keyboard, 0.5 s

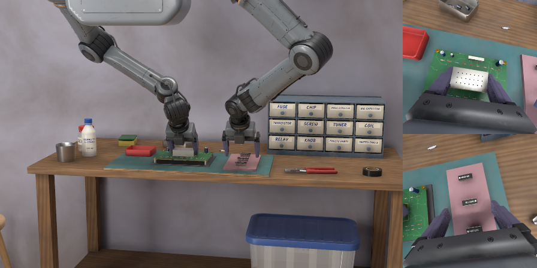R 140 445 1992, 10 86 51, 98 0 -19, 94. L -60 451 2060, 11 78 62, 98 0 -18, 75. Base. Camera 1260, 0 19 98, 100 0 0

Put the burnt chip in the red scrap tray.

L> r9 x10
